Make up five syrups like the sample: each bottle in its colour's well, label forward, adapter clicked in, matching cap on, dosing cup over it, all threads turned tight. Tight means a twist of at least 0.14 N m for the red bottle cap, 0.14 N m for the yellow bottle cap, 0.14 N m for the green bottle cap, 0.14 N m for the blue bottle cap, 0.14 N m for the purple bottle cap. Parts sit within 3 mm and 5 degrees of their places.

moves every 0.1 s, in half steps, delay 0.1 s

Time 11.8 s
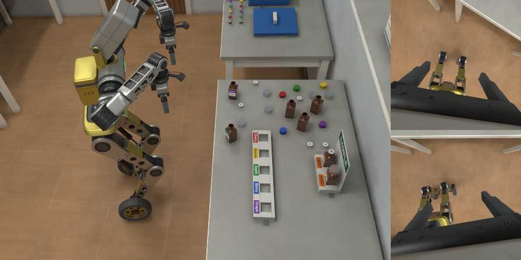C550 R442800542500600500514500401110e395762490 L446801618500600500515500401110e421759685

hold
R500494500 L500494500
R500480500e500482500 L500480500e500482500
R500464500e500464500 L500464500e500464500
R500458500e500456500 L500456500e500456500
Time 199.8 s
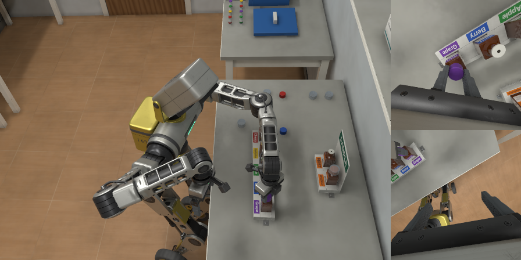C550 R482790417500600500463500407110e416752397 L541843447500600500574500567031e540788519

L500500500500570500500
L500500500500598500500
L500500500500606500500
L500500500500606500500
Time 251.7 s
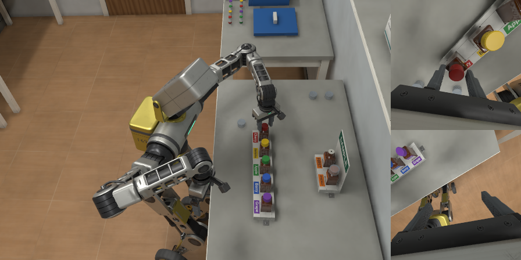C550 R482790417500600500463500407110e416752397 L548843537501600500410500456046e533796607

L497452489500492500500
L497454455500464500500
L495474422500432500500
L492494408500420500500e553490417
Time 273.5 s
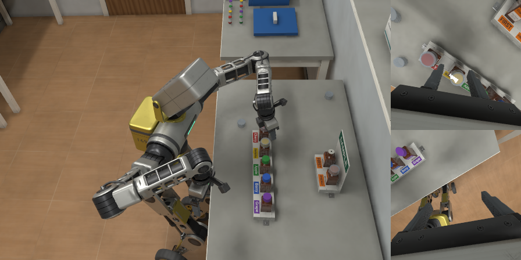C550 R482790417500600500463500407110e416752396 L557833524520598506531499405059e542792594

L590522588504500490500
L590526588504500487500
L590528588506500486500
L590528585506500486500
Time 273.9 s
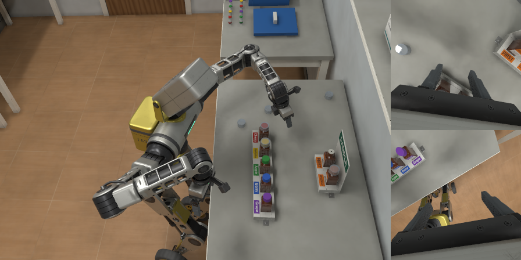C550 R482790417500600500463500407110e416752396 L576837543528596509531500405059e534794606

L590528585506500486500
L591526587504500484500
L591526587504500484500
L591526587504500484500e492498511
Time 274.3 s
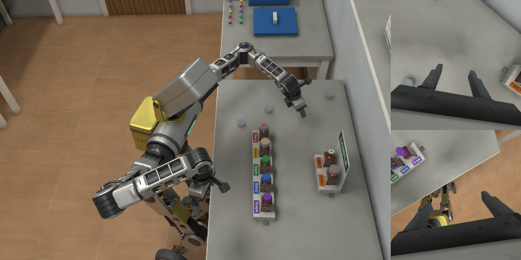C550 R482790417500600500463500407110e416752396 L593842560536593512531500405059e530796610

L590526585504500487500e494502503
L590524585503500486500e501506499
L589528584504500487500
L591526584504500487500
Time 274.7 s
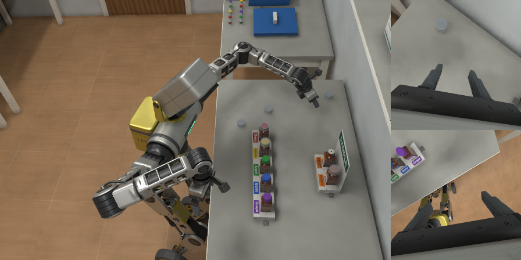C550 R482790417500600500463500407110e416752396 L615849581545588515531500405059e529797611

L590526583503500489500
L586524578503500489500
L570520563503500491500
L550516543
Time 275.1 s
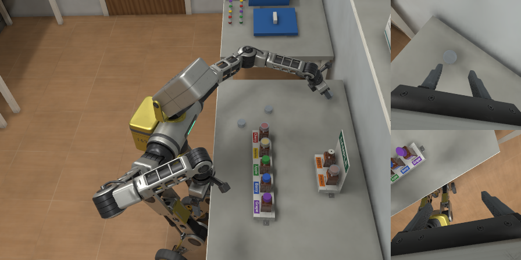C550 R482790418500600500463500407110e416752396 L633854599552584517531500405059e535800604

L528508520500500497500
hold
hold
hold
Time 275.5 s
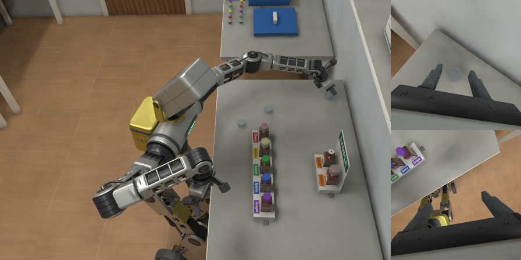C550 R482790417500600500463500407110e416752396 L638856604553583517531500405059e538801600

hold
hold
hold
L500518500
L500538500
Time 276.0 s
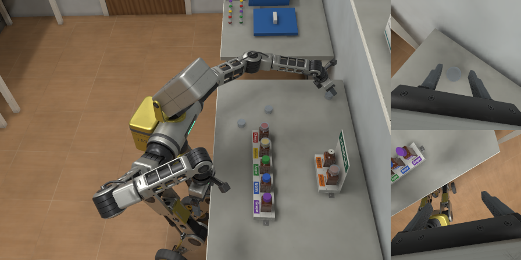C550 R482790417500600500463500407110e416752396 L638856603553583517531500405059e538801600

L500546500
L499540499
L500522500
L500508500
